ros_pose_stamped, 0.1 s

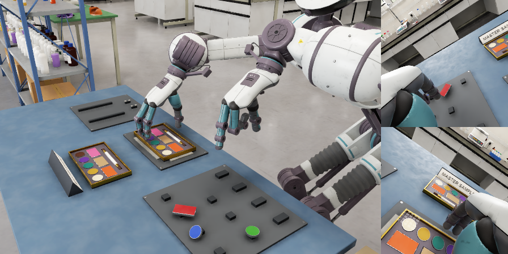R 751 126 53, 0 0 -100, 91 41 0, 97, tips 21 -1 153, 30 116 155, 5 116 155. L 580 372 142, 0 1 -100, -84 -54 -1, 85, tips 21 14 151, 21 -129 153, 8 -54 93. Camera 834 1114 554, -15 -88 -45, -98 17 0
right_pose: {position: {x: 0.7510, y: 0.1258, z: 0.0527}, orientation: {x: -0.543, y: -0.840, z: -0.001, w: 0.001}}
right_gripper: {position: 0.0969}
right_thumb: {thumb_x: 0.0210, thumb_y: -0.0009, thumb_z: 0.1530}
right_index: {index_x: 0.0301, index_y: 0.1163, index_z: 0.1551}
right_middle: {middle_x: 0.0054, middle_y: 0.1164, middle_z: 0.1546}
left_pose: {position: {x: 0.5800, y: 0.3720, z: 0.1418}, orientation: {x: -0.877, y: 0.481, z: 0.001, w: 0.005}}
left_gripper: {position: 0.0850}
left_thumb: {thumb_x: 0.0212, thumb_y: 0.0139, thumb_z: 0.1515}
left_index: {index_x: 0.0212, index_y: -0.1290, index_z: 0.1526}
left_middle: {middle_x: 0.0085, middle_y: -0.0539, middle_z: 0.0929}

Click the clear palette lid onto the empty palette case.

right_pose: {position: {x: 0.7540, y: 0.1024, z: 0.0879}, orientation: {x: -0.543, y: -0.840, z: -0.001, w: 0.001}}
right_gripper: {position: 0.1123}
right_thumb: {thumb_x: 0.0211, thumb_y: -0.0096, thumb_z: 0.1530}
right_index: {index_x: 0.0300, index_y: 0.1238, index_z: 0.1550}
right_middle: {middle_x: 0.0054, middle_y: 0.1257, middle_z: 0.1546}
left_pose: {position: {x: 0.5796, y: 0.3716, z: 0.1422}, orientation: {x: -0.877, y: 0.481, z: 0.001, w: 0.006}}
left_thumb: {thumb_x: 0.0213, thumb_y: 0.0139, thumb_z: 0.1515}
left_index: {index_x: 0.0213, index_y: -0.1286, index_z: 0.1530}
left_middle: {middle_x: 0.0085, middle_y: -0.0539, middle_z: 0.0930}
